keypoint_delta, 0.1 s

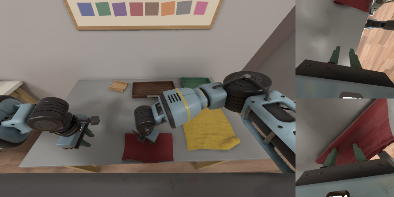R -9 516 178, 1 100 0, 87 -1 -50, 50. L -253 438 146, 5 100 0, 0 0 -100, 30. Base. Head 0 49. Camera 548, 0 75 66, 100 0 0

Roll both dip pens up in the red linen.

R498509519499499500499500500 L500500500 B500500500 E500500
